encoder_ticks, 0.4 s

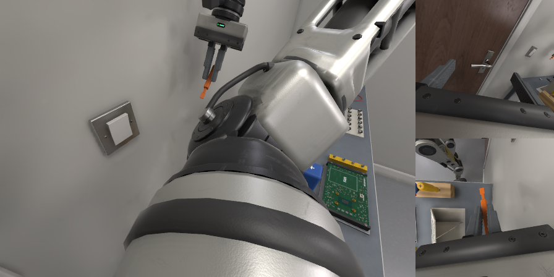R joints 46 147 -62 101 -32 86 -126, 144 -522 342, 20 33 -92, 98 -10 18, 11. L joints -20 14 53 136 -67 85 -39, 291 266 268, 61 -79 -7, -77 -61 18, 110. Torso joints 481. Base. Head -78 40. Camera 57 -83 512, 16 -75 -64, -98 -21 0
2566,3716,1346,3202,1682,3030,614,11,1819,2212,2652,3596,1288,3014,1608,110,481,0,0,2048,1160,2503

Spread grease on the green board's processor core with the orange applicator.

2788,3715,1535,3398,1489,3066,932,0,1820,2213,2651,3598,1286,3012,1610,110,481,0,0,2048,1160,2503
